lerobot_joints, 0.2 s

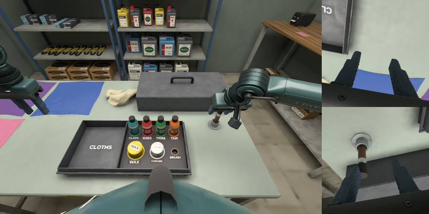R joints 82 57 -89 119 -119 75 -115, 478 -225 147, 41 0 -91, 0 100 1, 51. L joints 93 73 -91 93 91 -91 19, 445 439 187, 0 1 -100, 2 100 1, 48. Torso joints 429. Base. Head 0 45. Camera 110 0 540, 71 0 -71, 0 -100 0
{"right_j1.pos": 81.5, "right_j2.pos": 57.3, "right_j3.pos": -89.2, "right_j4.pos": 118.5, "right_j5.pos": -118.6, "right_j6.pos": 75.4, "right_j7.pos": -114.8, "right_grip.pos": 46, "left_j1.pos": 92.7, "left_j2.pos": 73.4, "left_j3.pos": -91.5, "left_j4.pos": 93.3, "left_j5.pos": 90.5, "left_j6.pos": -91.4, "left_j7.pos": 18.9, "left_grip.pos": 43, "t1.pos": 429.2, "forward.pos": 0.0, "left.pos": 0.0, "turn_left.pos": 0.0, "pan.pos": 0.0, "tilt.pos": 45.0}

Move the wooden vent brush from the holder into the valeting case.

{"right_j1.pos": 80.0, "right_j2.pos": 59.3, "right_j3.pos": -89.6, "right_j4.pos": 116.5, "right_j5.pos": -120.5, "right_j6.pos": 71.8, "right_j7.pos": -117.5, "right_grip.pos": 46, "left_j1.pos": 92.7, "left_j2.pos": 73.4, "left_j3.pos": -91.5, "left_j4.pos": 93.3, "left_j5.pos": 90.5, "left_j6.pos": -91.4, "left_j7.pos": 19.0, "left_grip.pos": 43, "t1.pos": 429.2, "forward.pos": -0.1, "left.pos": 0.0, "turn_left.pos": 0.0, "pan.pos": 0.0, "tilt.pos": 44.9}
